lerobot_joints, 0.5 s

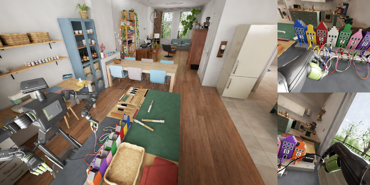R joints 113 95 -123 128 12 -42 95, 488 -391 248, 59 9 -80, 78 -31 54, 1, tips 15 36 124, 16 59 126, 7 45 63, -10 43 56, -22 41 51. L joints 65 47 -91 125 15 -67 132, 468 74 117, 25 -57 -78, -91 -41 1, 1, tips 15 -36 124, 16 -59 125, 7 -46 62, -10 -43 56, -22 -42 50. Torso joints 438. Base. Camera 1191 -595 1077, -27 82 -51, 95 31 -2
{"right_j1.pos": 112.6, "right_j2.pos": 94.6, "right_j3.pos": -122.6, "right_j4.pos": 128.0, "right_j5.pos": 12.1, "right_j6.pos": -41.8, "right_j7.pos": 94.9, "right_grip.pos": 1, "right_thumb_x.pos": 14.8, "right_thumb_y.pos": 36.1, "right_thumb_z.pos": 124.1, "right_index_x.pos": 15.7, "right_index_y.pos": 58.7, "right_index_z.pos": 125.6, "right_middle_x.pos": 6.7, "right_middle_y.pos": 45.2, "right_middle_z.pos": 63.5, "right_ring_x.pos": -10.2, "right_ring_y.pos": 42.8, "right_ring_z.pos": 56.1, "right_little_x.pos": -22.3, "right_little_y.pos": 41.5, "right_little_z.pos": 51.1, "left_j1.pos": 65.4, "left_j2.pos": 46.8, "left_j3.pos": -91.4, "left_j4.pos": 125.4, "left_j5.pos": 14.9, "left_j6.pos": -66.6, "left_j7.pos": 131.7, "left_grip.pos": 1, "left_thumb_x.pos": 15.5, "left_thumb_y.pos": -36.3, "left_thumb_z.pos": 123.8, "left_index_x.pos": 15.6, "left_index_y.pos": -59.3, "left_index_z.pos": 125.3, "left_middle_x.pos": 6.6, "left_middle_y.pos": -45.5, "left_middle_z.pos": 62.3, "left_ring_x.pos": -10.1, "left_ring_y.pos": -42.9, "left_ring_z.pos": 55.5, "left_little_x.pos": -22.1, "left_little_y.pos": -42.0, "left_little_z.pos": 50.5, "t1.pos": 437.5, "forward.pos": 0.0, "left.pos": 0.0, "turn_left.pos": 0.0}

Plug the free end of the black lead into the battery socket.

{"right_j1.pos": 106.6, "right_j2.pos": 88.1, "right_j3.pos": -126.9, "right_j4.pos": 119.8, "right_j5.pos": 16.8, "right_j6.pos": -45.4, "right_j7.pos": 124.7, "right_grip.pos": 0, "right_thumb_x.pos": 16.3, "right_thumb_y.pos": 49.0, "right_thumb_z.pos": 119.5, "right_index_x.pos": 17.8, "right_index_y.pos": 45.6, "right_index_z.pos": 120.9, "right_middle_x.pos": 6.7, "right_middle_y.pos": 45.2, "right_middle_z.pos": 62.5, "right_ring_x.pos": -10.3, "right_ring_y.pos": 42.4, "right_ring_z.pos": 56.5, "right_little_x.pos": -21.6, "right_little_y.pos": 41.1, "right_little_z.pos": 51.2, "left_j1.pos": 64.8, "left_j2.pos": 43.5, "left_j3.pos": -91.0, "left_j4.pos": 124.5, "left_j5.pos": 14.5, "left_j6.pos": -69.0, "left_j7.pos": 132.1, "left_grip.pos": 0, "left_thumb_x.pos": 17.3, "left_thumb_y.pos": -48.2, "left_thumb_z.pos": 119.9, "left_index_x.pos": 17.9, "left_index_y.pos": -47.4, "left_index_z.pos": 121.5, "left_middle_x.pos": 6.6, "left_middle_y.pos": -45.5, "left_middle_z.pos": 62.3, "left_ring_x.pos": -10.2, "left_ring_y.pos": -42.4, "left_ring_z.pos": 56.0, "left_little_x.pos": -21.7, "left_little_y.pos": -42.0, "left_little_z.pos": 50.5, "t1.pos": 437.5, "forward.pos": 0.1, "left.pos": -0.1, "turn_left.pos": 0.0}
